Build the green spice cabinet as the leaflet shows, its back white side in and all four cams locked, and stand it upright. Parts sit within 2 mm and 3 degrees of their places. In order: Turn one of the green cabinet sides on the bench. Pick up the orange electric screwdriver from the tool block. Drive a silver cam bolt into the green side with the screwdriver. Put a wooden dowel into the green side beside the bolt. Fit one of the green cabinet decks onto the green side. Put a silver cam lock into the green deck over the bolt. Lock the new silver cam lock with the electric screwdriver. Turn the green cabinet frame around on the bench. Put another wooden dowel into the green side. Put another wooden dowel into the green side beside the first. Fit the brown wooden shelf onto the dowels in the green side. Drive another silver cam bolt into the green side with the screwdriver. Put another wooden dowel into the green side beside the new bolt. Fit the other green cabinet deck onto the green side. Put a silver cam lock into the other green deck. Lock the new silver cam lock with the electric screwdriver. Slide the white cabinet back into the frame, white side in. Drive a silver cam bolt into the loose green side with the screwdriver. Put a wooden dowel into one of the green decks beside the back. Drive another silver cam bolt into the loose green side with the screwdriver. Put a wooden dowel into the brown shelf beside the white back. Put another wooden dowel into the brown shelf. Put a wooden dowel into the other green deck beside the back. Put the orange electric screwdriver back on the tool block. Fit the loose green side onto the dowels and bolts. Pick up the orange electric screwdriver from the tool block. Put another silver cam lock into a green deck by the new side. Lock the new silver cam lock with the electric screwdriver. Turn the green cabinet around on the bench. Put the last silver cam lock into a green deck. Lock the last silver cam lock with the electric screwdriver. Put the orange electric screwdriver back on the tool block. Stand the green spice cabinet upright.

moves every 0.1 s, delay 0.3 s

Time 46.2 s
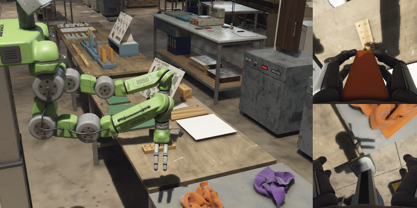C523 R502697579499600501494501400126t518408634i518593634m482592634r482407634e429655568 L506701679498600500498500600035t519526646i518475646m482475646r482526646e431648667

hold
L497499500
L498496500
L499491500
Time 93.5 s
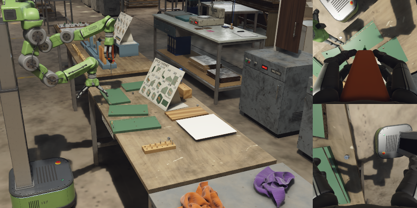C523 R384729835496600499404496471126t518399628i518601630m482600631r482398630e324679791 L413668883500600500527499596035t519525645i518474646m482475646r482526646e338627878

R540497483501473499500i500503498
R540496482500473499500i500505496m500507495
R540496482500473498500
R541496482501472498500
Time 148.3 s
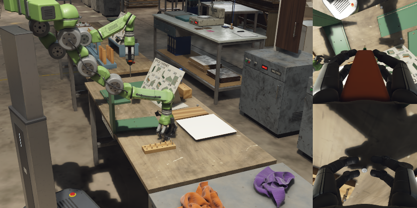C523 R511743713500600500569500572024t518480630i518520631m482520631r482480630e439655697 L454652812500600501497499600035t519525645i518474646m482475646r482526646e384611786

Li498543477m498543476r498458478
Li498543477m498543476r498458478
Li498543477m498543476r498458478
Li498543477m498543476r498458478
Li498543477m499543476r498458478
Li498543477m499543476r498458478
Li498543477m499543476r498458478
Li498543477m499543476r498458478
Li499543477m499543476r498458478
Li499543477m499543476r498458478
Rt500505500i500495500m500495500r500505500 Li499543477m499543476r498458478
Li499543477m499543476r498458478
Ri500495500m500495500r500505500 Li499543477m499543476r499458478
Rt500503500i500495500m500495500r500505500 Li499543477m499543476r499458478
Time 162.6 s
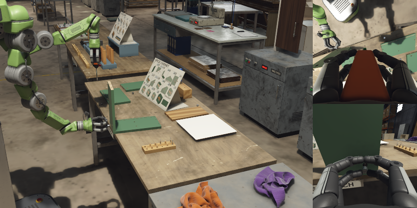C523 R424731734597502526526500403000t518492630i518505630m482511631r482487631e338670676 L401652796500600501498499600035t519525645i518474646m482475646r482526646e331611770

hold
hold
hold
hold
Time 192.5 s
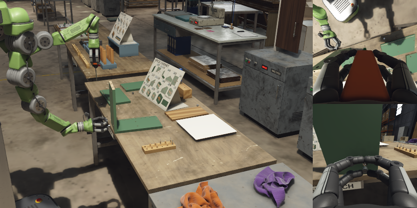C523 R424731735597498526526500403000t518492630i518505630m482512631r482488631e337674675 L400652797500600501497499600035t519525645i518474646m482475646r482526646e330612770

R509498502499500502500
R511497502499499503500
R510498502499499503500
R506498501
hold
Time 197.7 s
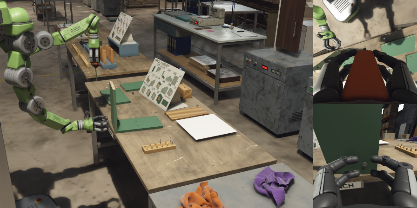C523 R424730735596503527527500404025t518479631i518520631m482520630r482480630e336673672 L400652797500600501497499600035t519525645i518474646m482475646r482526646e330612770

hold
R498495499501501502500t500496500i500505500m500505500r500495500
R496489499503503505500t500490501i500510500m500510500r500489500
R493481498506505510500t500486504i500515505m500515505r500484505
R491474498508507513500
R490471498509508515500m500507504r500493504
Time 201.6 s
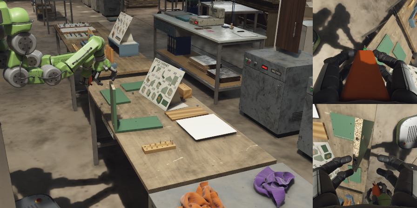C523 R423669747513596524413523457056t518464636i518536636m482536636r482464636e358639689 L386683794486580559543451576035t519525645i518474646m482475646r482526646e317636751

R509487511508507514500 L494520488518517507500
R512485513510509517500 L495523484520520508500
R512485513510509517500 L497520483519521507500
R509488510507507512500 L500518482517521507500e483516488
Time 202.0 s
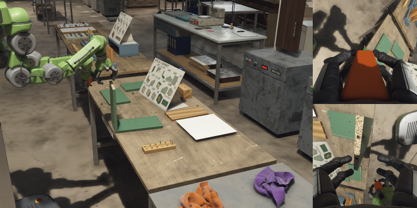C523 R424667749507596528410518460056t518464636i518536636m482536636r482464636e361638690 L385686793488573567551447567035t519525645i518474646m482475646r482526646e316637750

R505491507505504507500 L501517480517520507500e485512490
R501495503503502503500 L502516477517521506500
R499498500501501501500 L503517473517523506500
L505517470516524507500i499543478m499543477r499458479
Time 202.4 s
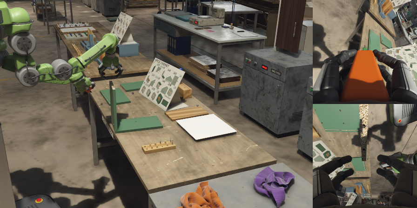C523 R429662755490592539404502472056t518464636i518536636m482536636r482464636e372634693 L386695786506551586573439531035t519525645i518474646m482475646r482526646e307646743

R498499500 L506517468516525507500i499543478m499543477r499458479
L506519466516525507500i499543478m499543477r499458479
L505520464515525506500i499543478m499543477r499458479
L505520463514525506500i499543478m499543477r499458479
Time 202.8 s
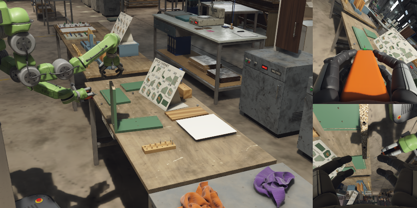C523 R429661755489591541404500474056t518464636i518536636m482536636r482464636e374633693 L389702774533530590583445488035t519525645i518474646m482475646r482526646e301653739

L503520463514524507500i499543478m499543477r499458479
L500519466512522506500i499543478m499543477r499458479
L498517470510519505500i499543478m499543477r499458479
L497516473509517505500i499543478m499543477r499458479
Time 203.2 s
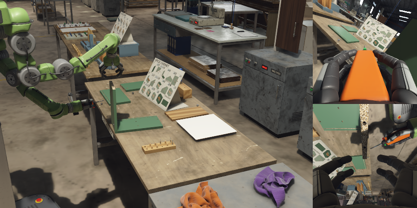C523 R429661755489591541404500473056t518464636i518536636m482536636r482464636e374633693 L392711757563514577575461446035t519525645i518474646m482475646r482526646e295658737

L496516474508517505500i499543478m499543477r499458479
L495517474508517505500i499543478m499543477r499458479
L493518474509516505500i499543478m499543477r499458479
L493519473509517505500i499543478m499543477r499458479
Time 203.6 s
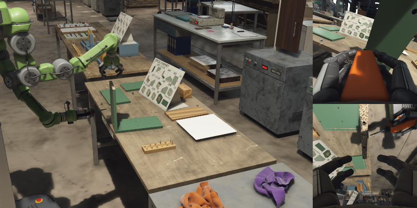C523 R429661755489591541404500473056t518464636i518536636m482536636r482464636e374633693 L392719743581509558558477422035t519525645i518474646m482475646r482526646e292662737

L493518473509517505500i499543478m499543477r499458479
L494514479507513504500i499543478m499543477r499458479
L496508486504509503500i499543478m499543477r499458479e499500500
L498503494i499543478m499543477r499458479e500499500
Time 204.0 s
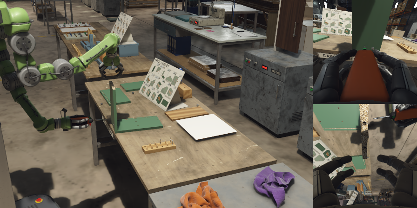C523 R429661755489591541404500473056t518464636i518536636m482536636r482464636e374633694 L390727730593509536537493407035t519525645i518474646m482475646r482526646e289665737

Li499543478m499543477r499458479e500500500
L499499500500500500500i499543478m499543477r499458479
Li499543478m499543477r499458479
Li499543478m499543477r499458479
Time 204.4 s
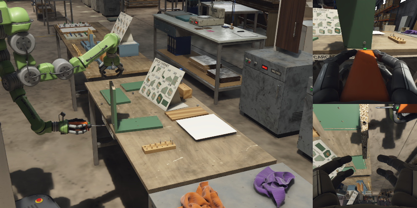C523 R429661755489591541404500473056t518464636i518536636m482536636r482464636e374633693 L389731725596511526527500404035t519525645i518474646m482475646r482526646e288665737

Li499543478m499543477r499458479
Li499543478m499543477r498458479
Li498543478m499543477r498458479
Li498543478m499543477r498458479
Li498543478m498543477r498458479
Li498543478m498543476r498458478
R498500500 Li498543478m498543476r498458478
R498505500 Li498543478m498543477r498458479
R498512500 Li498543478m498543477r498458479
R498521500500501500500 Li498543478m498543477r498458479
R499529501 Li498543478m498543477r498458479
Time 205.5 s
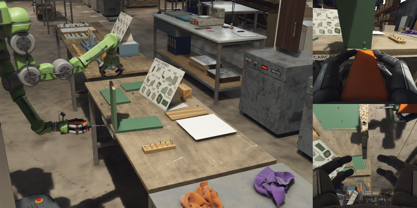C523 R429661755489591541404500473056t518464636i518536636m482536636r482464636e374633693 L389731725596511526527500404035t519525645i518474646m482475646r482526646e288665737

R499534501 Li498543478m498543477r498458479
R498535501500501499500 Li498543478m498543477r498458479
R498534501 Li498543478m498543477r498458479
R498532501500501500500 L499499500i498543478m498543477r498458479
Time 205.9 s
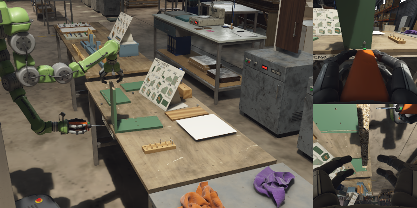C523 R429672755489591541403500474056t518464636i518536636m482536636r482464636e373638693 L389731725596511526527500404035t519525645i518474646m482475646r482526646e288665737

R498528500 Li498543478m498543477r498458479
R499522500 Li498543478m498543477r498458479
R499516500 Li498543478m498543477r498458479
R498511500 Li498543478m498543476r498458478
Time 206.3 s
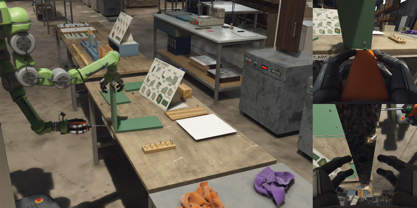C523 R429687756489591540403500475056t518464636i518536636m482536636r482464636e371645692 L389731725596511526527500404035t519525645i518474646m482475646r482526646e288665737

Li498543478m498543476r498458478
Li498543478m498543477r498458479
R498508502 Li498543478m498543477r498458479
Li498543478m498543477r498458479
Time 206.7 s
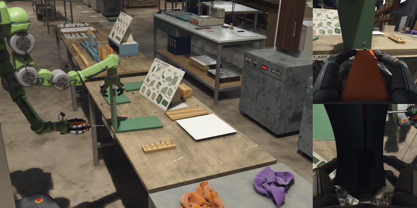C523 R429692755491592538403501476056t518464636i518536636m482536636r482464636e370647692 L389731725596510526527500404035t519525645i518474646m482475646r482526646e288665737

Li498543478m498543477r498458479
R496509502 Li498543478m498543477r498458479
R496511502505500502500 Li498543478m498543477r498458479
R497514502 Li498543478m498543477r498458479
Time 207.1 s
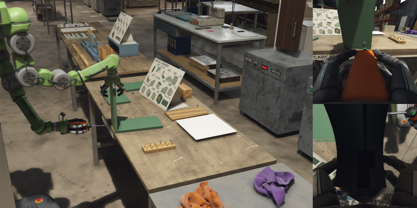C523 R429692755492592537403501476056t518464636i518536636m482536636r482464636e370647692 L389731725596510526527500404035t519525645i518474646m482475646r482526646e288665737

R497517502 Li498543478m498543477r498458479
R496518502 Li498543478m498543477r498458479
R495519503 Li498543478m498543477r498458479
R495519503 Li498543478m498543477r498458479
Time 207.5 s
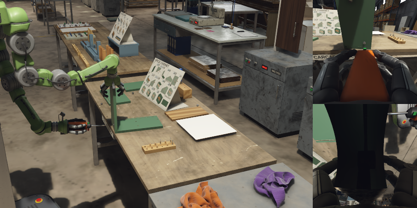C523 R430692755493593537403502476056t518464636i518536636m482536636r482464636e370647692 L389731724596510526527500404035t519525645i518474646m482475646r482526646e288665737

Li498543478m498543476r498458478
Li498543478m498543476r498458478
Li498543478m498543477r498458479
Li498543478m498543477r498458479
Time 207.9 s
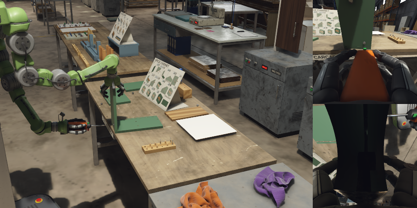C523 R430693755494594535403502476056t518464636i518536636m482536636r482464636e370647693 L389731724596510526527500404035t519525645i518474646m482475646r482526646e289665737

R495518504 Li498543478m498543477r498458479
R495520504e496515492 Li498543478m498543477r498458479
R495521504e496516492 Li498543478m498543477r498458479
Re496515492 Li498543478m498543477r498458479e501498500
Li498543478m498543477r498458479
R495521504 Li498543478m498543477r498458479
Li498543478m498543477r498458479
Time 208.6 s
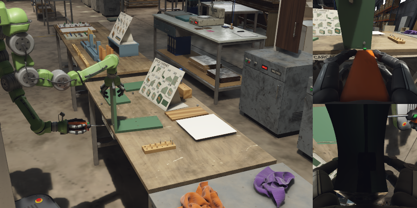C523 R430693754494594534403502476056t518464636i518536636m482536636r482464636e371648693 L388731724596510526527500404035t519525645i518474646m482475646r482526646e288666737

Li498543478m498543476r498458478
Li498543478m498543476r498458478
R494521504 L503501503i498543478m498543477r498458479
L505501504t500468485i498543478m498543477r498458479
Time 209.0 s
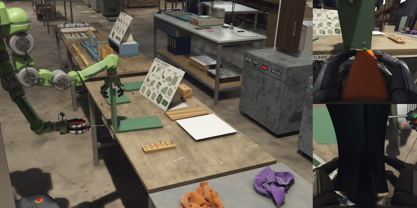C523 R430693754494594533403502477056t518464636i518536636m482536636r482464636e371648693 L388731724596510526527500404035t519525645i518474646m482475646r482526646e289665737

L504501503i498543478m498543477r498458479
Li498543478m498543477r498458479
L501501502i498543478m498543476r498458478
Li498543478m498543476r498458478
Li498543478m498543477r498458479
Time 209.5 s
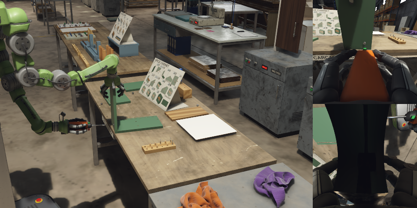C523 R430693754494594533403502476056t518464636i518536636m482536636r482464636e371648693 L389731725596510526527500404035t519525645i518474646m482475646r482526646e289665737

L505501504500501501500i498543478m498543477r498458479
L511502506i498543478m498543477r498458479
L518503510499501501500i498543478m498543476r498458478
R495522505 L522503511499502501500i498543478m498543476r498458478
L519502509i498543478m498543477r498458479
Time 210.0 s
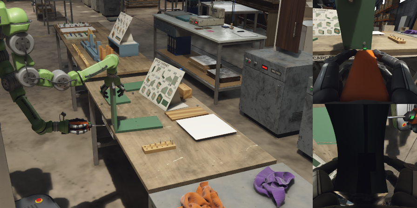C523 R430693754494594533403502476056t518464636i518536636m482536636r482464636e371648693 L391731725596510526526500403035t519525645i518474646m482475646r482526646e289665737

L513502506i498543478m498543477r498458479
L507501504i498543478m498543477r498458479
Li498543478m498543476r498458478
Li498543478m498543476r498458478
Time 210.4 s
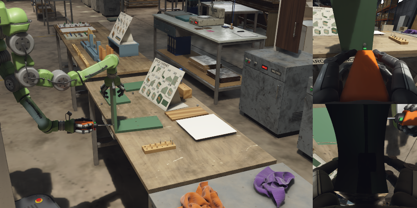C523 R430693754495594533403503477056t518464636i518536636m482536636r482464636e371648693 L398732728597511524524500403035t519525645i518474646m482475646r482526646e294666737

Li498543478m498543477r498458479
L502501502i498543478m498543477r498458479
Li498543478m498543477r498458479
Li498543478m498543476r498458478
Li498543478m498543476r498458478
Li498543478m498543477r498458479
Li498543478m498543477r498458479
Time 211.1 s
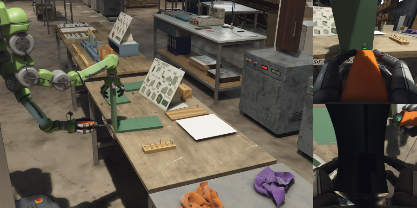C523 R430693754494594533403503477056t518464636i518536636m482536636r482464636e371648693 L399732729596511524524500403035t519525645i518474646m482475646r482526646e295666736

Li498543478m498543477r498458479
Li498543478m498543476r498458478
Li498543478m498543476r498458478
L502500502i498543478m498543477r498458479
Li498543478m498543477r498458479
L502501503i498543478m498543477r498458479
Li498543478m498543476r498458478
L502501502i498543478m498543476r498458478
Li498543478m498543477r498458479
L503501502i498543478m498543477r498458479
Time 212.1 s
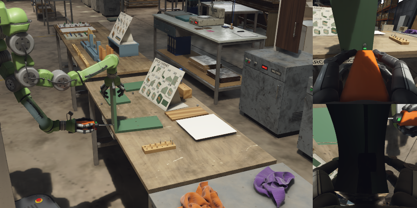C523 R430693754494594533403503477056t518464636i518536636m482536636r482464636e371648693 L399732729596511524524500403035t519525645i518474646m482475646r482526646e295666737

L504501503i498543478m498543477r498458479
L505501503i498543478m498543477r498458479
Li498543478m498543476r498458478
L504501502i498543478m498543476r498458478
L504501503i498543478m498543477r498458479
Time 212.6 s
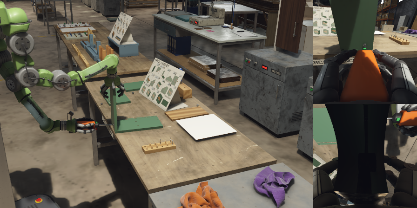C523 R430693754494594533403503477056t518464636i518536636m482536636r482464636e371648693 L400732729596511524524500403035t519525645i518474646m482475646r482526646e296666736

L504501503i498543478m498543477r498458479
L505501503i498543478m498543477r498458479
Li498543478m498543477r498458479
L506501503i498543478m498543477r498458479
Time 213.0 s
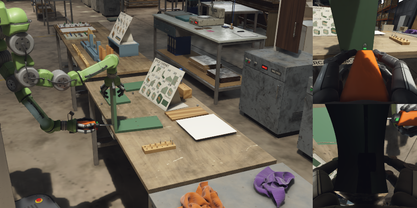C523 R430693754494594533403503477056t518464636i518536636m482536636r482464636e371648693 L401732729596511524524500403035t519525645i518474646m482475646r482526646e297666736

Li498543478m498543477r498458479
Li498543478m498543477r498458479
Li498543478m498543477r498458479
L507501503i498543478m498543477r498458479
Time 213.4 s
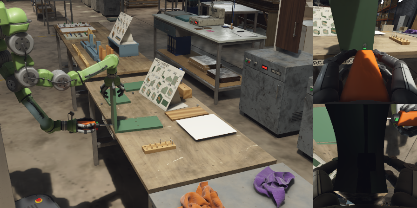C523 R430693754494594533403502476056t518464636i518536636m482536636r482464636e371648693 L401732729597511524524500403035t519525645i518474646m482475646r482526646e297666736

R495523504 Li498543478m498543477r498458479
Li498543478m498543477r498458479
Li498543478m498543477r498458479
Li498543478m498543477r498458479
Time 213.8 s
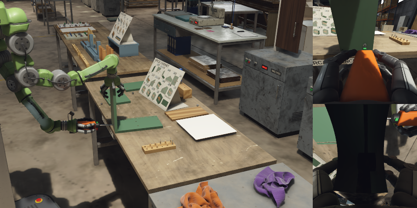C523 R430693754494594533403502476056t518464636i518536636m482536636r482464636e371648694 L401732729597511524524500403035t519525645i518474646m482475646r482526646e297666736

Li498543478m498543477r498458479
Li498544478m498543477r498457479
Li498544478m498543477r498457479
Li498544478m498543477r498457479
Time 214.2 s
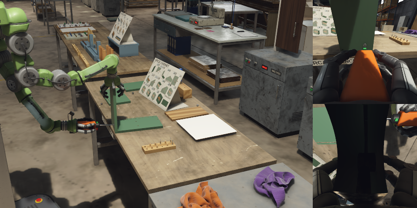C523 R430693754494594533403502476056t518464636i518536636m482536636r482464636e371648694 L401732729597511524524500403035t520525645i518474646m482475646r482526646e297666736

Li498544478m498543477r498457478
Li498544478m498543477r498457478
Li498544478m498543477r498457478
Li498544478m498543477r498457478
Li498544478m498543477r498457478
Li498544478m498543477r498457478
Li498544478m498543477r498457478
Li498544478m498543477r498457478
Li498544478m498543477r498457478
Li498544478m498543477r498457478
Li498544478m498543477r498457478
Li498544478m498543477r498457478
Li498544478m498543477r498457478
Li498544478m498543477r498457478
Li498544478m498543477r498457478
Li498544478m498543477r498457478
L506500502i498544478m498543477r498457478
L502500500i498544478m498543477r498457478
L496499498i498544478m498543477r498457478
L486498496501500501500i498543478m498543476r498458478
L477498494i498543478m498543476r498457478
L478499496i498543478m498543476r498457478
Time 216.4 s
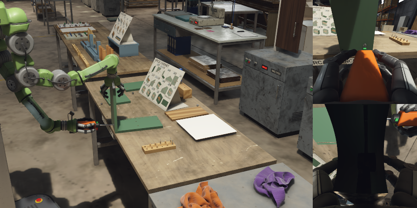C523 R430693754494594533403502476056t518464636i518536636m482536636r482464636e371648694 L401732729596511524524499403035t519525645i518474646m482475646r482526646e297666736

L485499498i498543478m498543476r498457478
L494499500i498543478m498543476r498457478
L500500501i498543478m498543476r498457478
Li498543478m498543476r498457478
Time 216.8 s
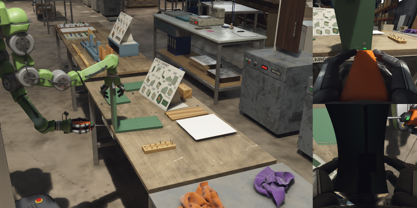C523 R430693754495594533403503477056t518464636i518536636m482536636r482464636e371648694 L392731727596511524524501403035t519525645i518474646m482475646r482526646e290666738

Li498543478m498543476r498457478
Li498543478m498543476r498457478
Li498543478m498543476r498457478
L501502502i498543478m498543476r498457478
Li498543478m498543476r498457478
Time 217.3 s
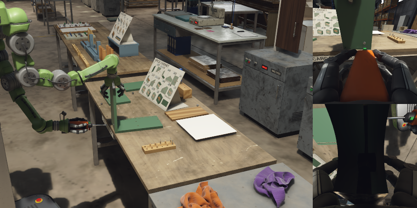C523 R430693754494594533403502476056t518464636i518536636m482536636r482464636e371648694 L390731726596511524524501403035t519525645i518474646m482475646r482526646e288665738

Li498543478m498543477r498457478
Li498543478m498543477r498457478
Li498543478m498543476r498457478
Li498543478m498543476r498457478
Li498543478m498543476r498457478
Li498543478m498543477r498457478
Li498543478m498543477r498457478
Li498543478m498543476r498457478
Li498543478m498543476r498457478
Li498543478m498543476r498457478
Li498543478m498543477r498457478
R494521505511499506500 Li498543478m498543477r498457478
R494517507514499507500 Li498543478m498543476r498457478
R493507508516499508500 Li498543478m498543476r498457478
R493493507516499508500 Li498543478m498543476r498457478
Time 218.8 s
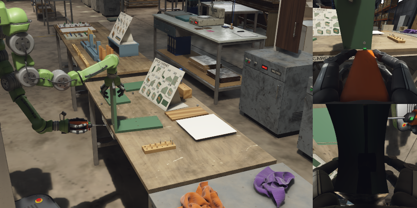C523 R430693754494594533403502476056t518464636i518536636m482536636r482464636e371648694 L390731726596511524524501403035t519525645i518474646m482475646r482526646e288666738

R496478506514499506500 Li498543478m498543477r498457478
R497463503 Li498543478m498543477r498457478
R497454499 Li498543478m498543477r498457478
R496455498 Li498543478m498543476r498457478
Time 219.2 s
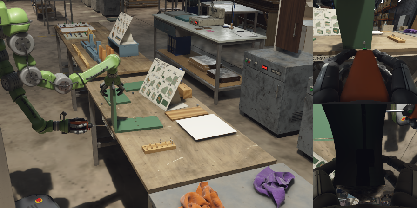C523 R429691756489590541403499476056t518464636i518536636m482536636r482464636e372653693 L390731726596511524524501403035t519525645i518474646m482475646r482526646e288666738

R497463499 Li498543478m498543476r498457478
R499475500 Li498543478m498543477r498457478
R500487501 Li498543478m498543477r498457478
Li498543478m498543477r498457478
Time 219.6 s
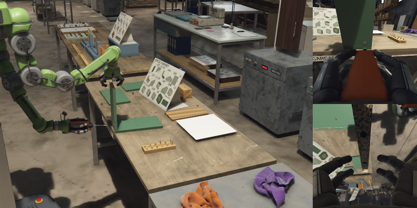C523 R428673757486587548403498476056t518464636i518536636m482536636r482464636e374648692 L391731727596511524524500403035t519525645i518474646m482475646r482526646e288666738

Li498543478m498543476r498457478
Li498543478m498543476r498457478
R497499499 Li498543478m498543477r498457478
Rt500499501i500502501m500501501r500499501 Li498543478m498543477r498457478
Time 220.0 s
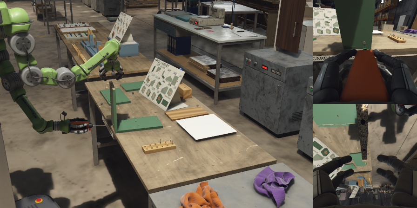C523 R428666757486586549403498476056t518464636i518536636m482536636r482464636e376645693 L391731727596511524524500403035t519525645i518474646m482475646r482526646e288666738

Rt500491507i500509507m500509507r500491507 Li498543478m498543477r498457478
Rt500478511i500523511m500522511r500477511 Li498543478m498543476r498457478
Rt500470509i500532509m500531509r500468509 Li498543478m498543476r498457478
Rt500473504i500528504m500527504r500473504 Li498543478m498543477r498457478
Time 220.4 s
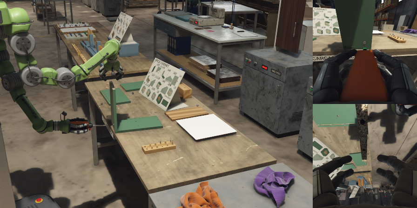C523 R428666757486586549403498475056t518464636i518536636m482536636r482464636e376645693 L391731726596511524524500403035t519525645i518474646m482475646r482526646e288666738

Rm500516500r500484500 Li498543478m498543477r498457478
Rt500493499 Li498543478m498543477r498457478
Li498543478m498543477r498457478
Li498543478m498543477r498457478
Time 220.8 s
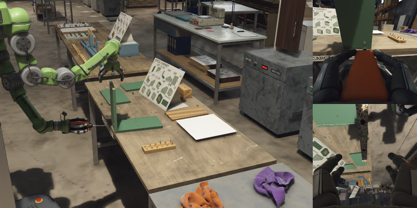C523 R428666757486586549403498475120t518433647i518568647m482568647r482432647e376645693 L391731727596511524524500403035t519525645i518474646m482475646r482526646e288666738

Li498543478m498543477r498457478 B500502500
Li498543478m498543477r498457478 B502509500
Li498543478m498543477r498457478 B506520501
Li498543478m498543477r498457478 B509531501
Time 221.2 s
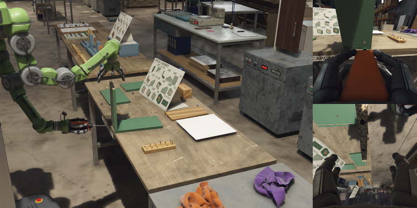C523 R428666757486586549403498475126t518426647i518574647m482574647r482426646e376645693 L391731727596511524524500403035t519525645i518474646m482475646r482526646e288666738

Li498543478m498543477r498457478 B512540501
Li498543478m498543477r498457478 B514548502
Li498543478m498543477r498457478 B516554502
Li498543478m498543477r498457478 B517559502
